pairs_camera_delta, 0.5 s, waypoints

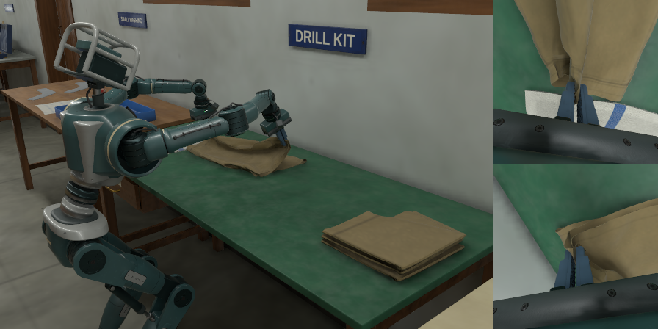R 148 -90 1964, 38 74 56, -79 57 -21, 4. L -178 -144 2236, 12 90 41, -83 32 -46, 6. Base. Camera 1519, -4 -94 -35

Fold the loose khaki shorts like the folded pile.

R: position x=+6 y=+11 z=+9 rotation rx=-1.2 ry=-0.8 rz=+0.2 grip=-2 | L: position x=+3 y=+6 z=+5 rotation rx=-0.4 ry=-0.8 rz=+0.5 grip=+1 | base forward=+0 left=+0 turn_left=+0.0
